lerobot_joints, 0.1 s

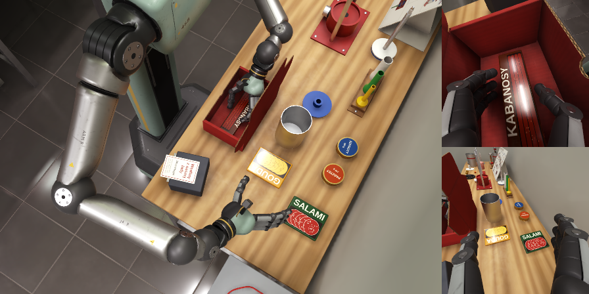R joints 13 64 -15 95 -60 31 114, 520 -282 1023, 28 85 -44, 96 -25 13, 126, tips 0 -75 145, 23 74 147, 0 74 147, -23 74 147. L joints -7 30 -32 108 -58 -24 80, 285 0 790, -1 -72 -70, -94 24 -24, 65, tips 0 43 144, 23 -39 146, 0 -40 146, -23 -40 147. Torso joints 825. Base. Camera 534 -550 2142, -16 28 -95, 85 53 1
{"right_j1.pos": 13.2, "right_j2.pos": 63.7, "right_j3.pos": -15.0, "right_j4.pos": 95.1, "right_j5.pos": -60.0, "right_j6.pos": 30.6, "right_j7.pos": 113.9, "right_grip.pos": 100, "right_thumb_x.pos": 0.0, "right_thumb_y.pos": -75.3, "right_thumb_z.pos": 145.1, "right_index_x.pos": 23.0, "right_index_y.pos": 73.6, "right_index_z.pos": 146.7, "right_middle_x.pos": 0.0, "right_middle_y.pos": 73.6, "right_middle_z.pos": 146.7, "right_ring_x.pos": -23.0, "right_ring_y.pos": 73.6, "right_ring_z.pos": 146.7, "left_j1.pos": -6.5, "left_j2.pos": 30.5, "left_j3.pos": -32.2, "left_j4.pos": 108.2, "left_j5.pos": -58.5, "left_j6.pos": -23.9, "left_j7.pos": 80.4, "left_grip.pos": 52, "left_thumb_x.pos": 0.0, "left_thumb_y.pos": 43.2, "left_thumb_z.pos": 144.4, "left_index_x.pos": 23.0, "left_index_y.pos": -39.2, "left_index_z.pos": 146.4, "left_middle_x.pos": 0.0, "left_middle_y.pos": -39.9, "left_middle_z.pos": 146.5, "left_ring_x.pos": -23.0, "left_ring_y.pos": -39.9, "left_ring_z.pos": 146.8, "t1.pos": 825.3, "forward.pos": 0.0, "left.pos": 0.0, "turn_left.pos": 0.0}

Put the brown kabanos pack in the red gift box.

{"right_j1.pos": 13.2, "right_j2.pos": 63.7, "right_j3.pos": -15.0, "right_j4.pos": 95.2, "right_j5.pos": -60.0, "right_j6.pos": 30.6, "right_j7.pos": 114.0, "right_grip.pos": 100, "right_thumb_x.pos": 0.0, "right_thumb_y.pos": -75.3, "right_thumb_z.pos": 145.1, "right_index_x.pos": 23.0, "right_index_y.pos": 73.6, "right_index_z.pos": 146.8, "right_middle_x.pos": 0.0, "right_middle_y.pos": 73.6, "right_middle_z.pos": 146.8, "right_ring_x.pos": -23.0, "right_ring_y.pos": 73.6, "right_ring_z.pos": 146.8, "left_j1.pos": -7.0, "left_j2.pos": 30.5, "left_j3.pos": -32.4, "left_j4.pos": 108.1, "left_j5.pos": -58.0, "left_j6.pos": -24.2, "left_j7.pos": 79.6, "left_grip.pos": 62, "left_thumb_x.pos": 0.0, "left_thumb_y.pos": 56.6, "left_thumb_z.pos": 144.3, "left_index_x.pos": 23.0, "left_index_y.pos": -39.3, "left_index_z.pos": 147.0, "left_middle_x.pos": 0.0, "left_middle_y.pos": -39.5, "left_middle_z.pos": 146.5, "left_ring_x.pos": -23.0, "left_ring_y.pos": -39.9, "left_ring_z.pos": 146.9, "t1.pos": 824.9, "forward.pos": 0.1, "left.pos": 0.0, "turn_left.pos": 0.0}
